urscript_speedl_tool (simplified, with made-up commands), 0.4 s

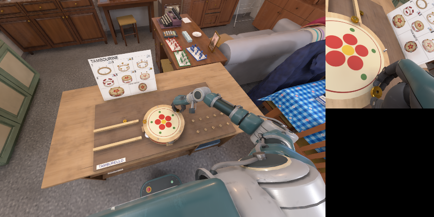R 99 681 419, 1 100 -1, -92 1 39, 19, tips 15 29 124, 24 63 125, 7 63 126, -10 43 56, -22 42 51. Base. Camera 763, 0 84 54, 100 0 0

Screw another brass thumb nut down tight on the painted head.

speedl(in_tool([0.001, -0.001, 0.000, -0.01, 0.00, 1.77]), a=5)
rq_move(247)
set_thumb([0.002, 0.018, -0.006])
set_index([-0.003, -0.009, -0.001])
set_middle([-0.002, -0.007, -0.005])
set_ring([0.000, 0.000, -0.002])
set_little([-0.001, 0.000, -0.003])
set_base([0.000, 0.000, 0.000])
